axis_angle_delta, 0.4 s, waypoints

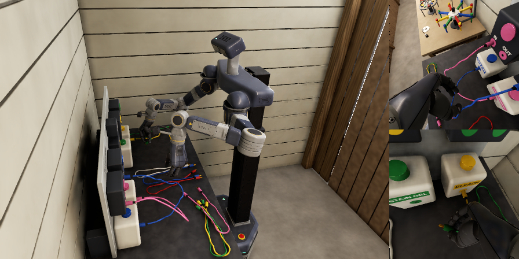R 491 -154 85, -15 47 -87, 64 -62 -45, 8, tips 14 34 124, 24 57 126, 5 57 125, -10 42 56, -22 42 51. L 444 363 257, 29 -36 -89, 12 -90 41, 24, tips 15 -27 124, 24 -66 125, 6 -66 125, -10 -40 66, -21 -39 59. Base. Camera 583 1299 1014, -23 -83 -51, -97 25 2

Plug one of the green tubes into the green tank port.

right position: 0.0 2.9 -0.6; rotation: 0.21 0.12 -0.97 17.9; gripper: 0.0; thumb: 0.3 2.2 -0.8; index: -0.3 -1.2 -0.5; middle: 0.0 -0.9 -0.4; ring: 0.0 0.0 0.0; little: 0.1 -0.1 0.1
left position: -0.1 -0.1 0.0; rotation: -0.04 1.00 -0.03 0.7; thumb: 0.0 -0.2 0.0; index: 0.0 0.2 0.0; middle: 0.0 0.0 0.0; ring: 0.0 0.0 0.0; little: 0.1 0.0 -0.2
base: 0.0 0.0 0.0
